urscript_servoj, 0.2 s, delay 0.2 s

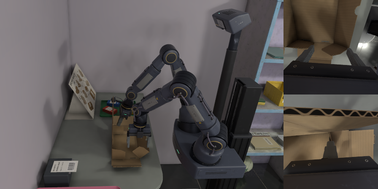R joints -37 42 -42 110 16 20 -10, 501 -177 80, 31 0 -95, 0 -100 0, 0. L joints -18 39 9 109 -34 47 -38, 402 48 90, 0 0 -100, -100 0 0, 96. Torso joints 506. Base. Camera 553 1126 908, -12 -90 -43, -99 10 7
servoj([-0.6435, 0.7368, -0.7274, 1.9160, 0.2744, 0.3459, -0.1715]) # right
rq_move(255) # right
servoj([-0.3189, 0.6823, 0.1630, 1.9019, -0.5902, 0.8160, -0.6561]) # left
rq_move(33) # left
set_torso([0.506])
set_base([0.000, 0.000, 0.0000])

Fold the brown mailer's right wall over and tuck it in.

servoj([-0.6150, 0.7579, -0.7033, 1.9125, 0.2836, 0.3218, -0.1811]) # right
servoj([-0.2725, 0.7127, 0.1618, 1.8177, -0.5814, 0.8505, -0.7236]) # left
rq_move(51) # left
set_torso([0.505])
set_base([0.000, 0.000, -0.0002])
